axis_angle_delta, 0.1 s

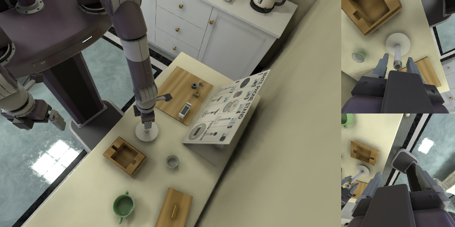R 300 -214 1094, 1 0 -100, -71 -70 -1, 94. L 451 75 941, 0 0 -100, -84 54 0, 52. Base. Camera 715 -154 1694, -25 38 -89, 72 69 9

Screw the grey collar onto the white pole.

right position: 0.0 0.0 0.0; rotation: -0.97 -0.22 0.04 0.1
left position: -0.1 0.8 3.5; rotation: 0.00 0.01 1.00 14.7
base: 0.0 0.0 0.0
